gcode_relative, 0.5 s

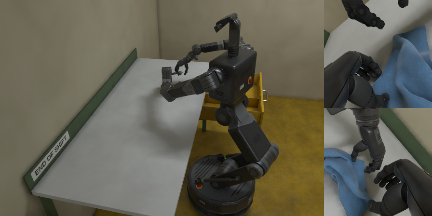R 528 -199 906, 5 5 -100, 70 71 7, 36, tips 15 21 124, 21 72 126, 4 72 125, -13 73 122, -27 75 110. L 570 -91 823, 2 -3 -100, -64 77 -4, 42, tips 15 -18 124, 21 -75 125, 4 -76 125, -13 -76 122, -27 -78 109. Base. Camera -687 1401 1932, 56 -62 -56, -76 -65 -5

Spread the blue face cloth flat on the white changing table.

T1 G91 G1 X0.0 Y0.0 Z0.0 A0.0 B0.0 C0.0 S35.8
T2 G91 G1 X-0.7 Y0.4 Z-3.1 A0.0 B0.0 C0.0 S32.7
T2 M100 (thumb) -0.7 -4.1 -0.1
T2 M100 (index) 0.0 5.0 0.0
T2 M100 (middle) 0.0 5.0 0.0
T2 M100 (ring) 0.0 5.0 0.0
T2 M100 (little) -0.1 6.1 0.0
